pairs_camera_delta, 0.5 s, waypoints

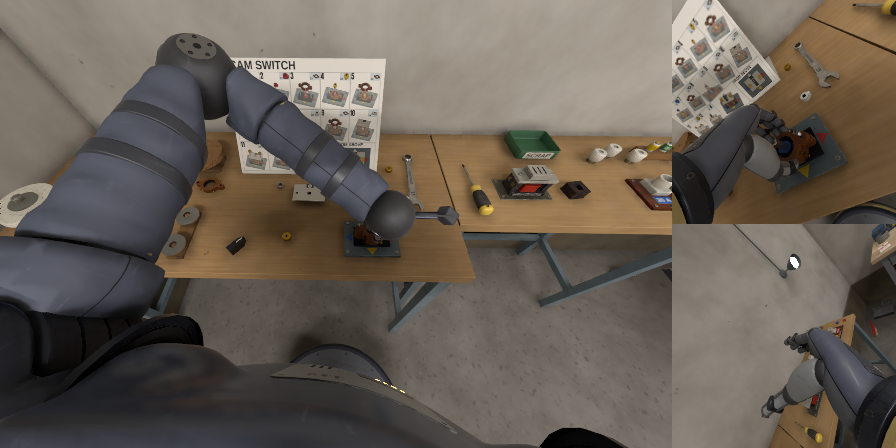R 505 -63 123, -20 -79 58, 98 -17 11, 96, tips 15 -12 123, 21 106 124, 4 106 125, -13 107 122, -28 104 102. L 94 9 569, 0 56 83, -1 83 -56, 44, tips 15 -17 124, 21 -76 125, 4 -77 125, -12 -73 121, -28 -73 109. Head 14 56. Camera 1394, 0 -56 -83

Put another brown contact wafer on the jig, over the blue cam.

R: position x=+0 y=+0 z=+0 | L: position x=-1 y=+2 z=+2 rotation rx=+0.0 ry=+0.0 rz=+0.0 grip=-15 thumb thumb_x=+1 thumb_y=-13 thumb_z=-2 index index_x=+0 index_y=+7 index_z=-1 middle middle_x=+0 middle_y=+4 middle_z=-1 ring ring_x=-1 ring_y=+2 ring_z=+0 little little_x=+0 little_y=+0 little_z=+0 | head pan=-0.1 tilt=+0.0
